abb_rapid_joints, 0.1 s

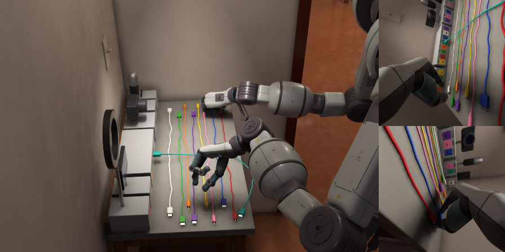R joints 4 14 -3 104 -29 -48 -8, 619 -398 16, 27 -71 -66, 96 24 13, 8, tips 17 38 153, 23 78 155, 9 54 93. L joints 35 47 -64 124 -10 -81 32, 551 204 97, 33 55 -77, -90 44 -7, 8, tips 21 -38 153, 23 -78 155, 9 -54 93. Torso joints 563. Base. Camera 327 1274 1084, 19 -80 -57, -98 -21 -4
T_ROB_R: MoveAbsJ [3.9,13.8,-3.1,104.1,-28.7,-48.4,-8.0], vmax, fine, tool0;
T_ROB_R: g_MoveTo 7.6;
T_ROB_R: Set_thumb [17.4,38.2,152.7];
T_ROB_R: Set_index [23.5,78.2,154.8];
T_ROB_R: Set_middle [8.7,54.3,93.2];
T_ROB_L: MoveAbsJ [34.8,47.1,-63.6,123.7,-10.5,-81.2,31.7], vmax, fine, tool0;
T_ROB_L: g_MoveTo 7.8;
T_ROB_L: Set_thumb [21.3,-38.0,153.1];
T_ROB_L: Set_index [23.4,-77.8,154.7];
T_ROB_L: Set_middle [8.6,-54.4,93.2];
Set_torso [563.4];
Set_base [0.0,0.0,0.0];

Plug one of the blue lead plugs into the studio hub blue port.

T_ROB_R: MoveAbsJ [3.9,14.0,-3.0,103.5,-28.3,-48.0,-7.7], vmax, fine, tool0;
T_ROB_R: g_MoveTo 5.3;
T_ROB_R: Set_thumb [21.5,40.7,152.7];
T_ROB_R: Set_index [23.5,75.7,154.8];
T_ROB_R: Set_middle [8.7,54.7,92.9];
T_ROB_L: MoveAbsJ [34.9,47.0,-63.6,123.6,-10.4,-81.2,31.6], vmax, fine, tool0;
T_ROB_L: Set_thumb [21.4,-38.5,153.3];
T_ROB_L: Set_index [23.4,-76.9,154.2];
T_ROB_L: Set_middle [8.6,-54.4,93.4];
Set_base [0.1,0.0,0.0];
